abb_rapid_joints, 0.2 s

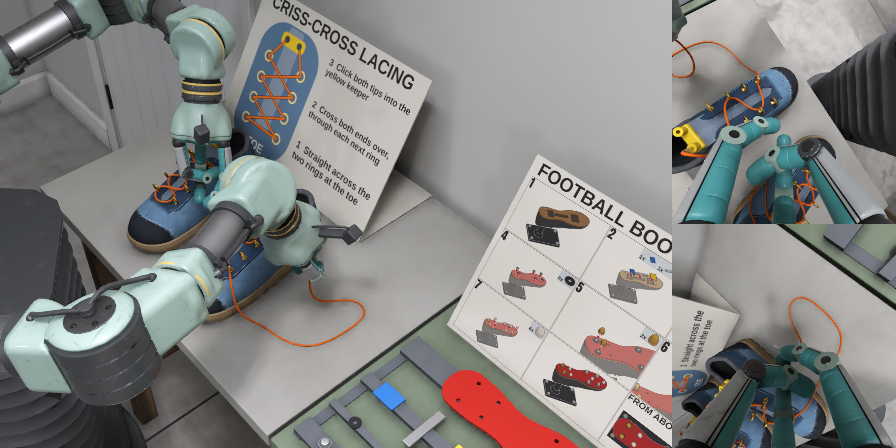R joints 107 27 -101 88 -104 74 2, 615 -68 118, 32 29 -90, -72 -55 -43, 7, tips 0 24 111, 5 1 145, -5 1 145. L joints 104 37 -89 102 -85 89 -112, 454 64 150, -13 -45 -88, -84 -42 34, 21, tips 0 -28 102, 12 -7 147, -12 -7 147. Torso joints 204. Base. Camera 526 -890 1000, 10 71 -70, 99 -14 0
T_ROB_R: MoveAbsJ [106.6,27.3,-101.3,88.0,-104.1,74.0,2.2], vmax, fine, tool0;
T_ROB_R: g_MoveTo 6.8;
T_ROB_R: Set_thumb [0.0,24.2,111.0];
T_ROB_R: Set_index [5.0,1.1,144.7];
T_ROB_R: Set_middle [-4.7,1.2,144.6];
T_ROB_L: MoveAbsJ [103.9,36.9,-89.4,102.3,-85.2,88.8,-111.6], vmax, fine, tool0;
T_ROB_L: g_MoveTo 21.2;
T_ROB_L: Set_thumb [0.0,-27.9,102.0];
T_ROB_L: Set_index [11.9,-6.8,146.7];
T_ROB_L: Set_middle [-12.3,-7.1,147.0];
Set_torso [204.0];
Set_base [0.0,0.0,0.0];

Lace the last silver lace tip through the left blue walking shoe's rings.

T_ROB_R: MoveAbsJ [106.4,26.5,-101.1,87.1,-103.8,74.0,1.6], vmax, fine, tool0;
T_ROB_R: g_MoveTo 13.8;
T_ROB_R: Set_index [-9.8,0.6,136.1];
T_ROB_R: Set_middle [10.5,-1.1,135.1];
T_ROB_L: MoveAbsJ [103.9,37.6,-89.4,102.6,-85.3,88.8,-111.3], vmax, fine, tool0;
T_ROB_L: g_MoveTo 21.0;
T_ROB_L: Set_thumb [0.0,-27.9,101.1];
T_ROB_L: Set_index [12.4,-6.6,146.2];
T_ROB_L: Set_middle [-12.5,-6.4,146.4];
Set_base [0.1,0.6,-0.4];
